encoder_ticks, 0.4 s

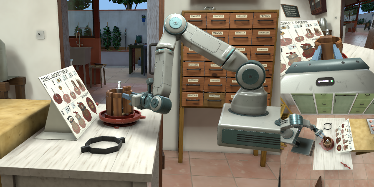R joints 3 55 32 126 45 -107 159, 594 42 152, 84 -54 2, -54 -84 1, 37. Torso joints 517. Base. Camera 103 1340 456, 31 -93 -21, -95 -32 0
2084,2669,2410,3481,2561,827,3859,37,517,0,0,2048

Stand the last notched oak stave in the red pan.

2086,2672,2406,3474,2555,832,3857,27,517,0,0,2048
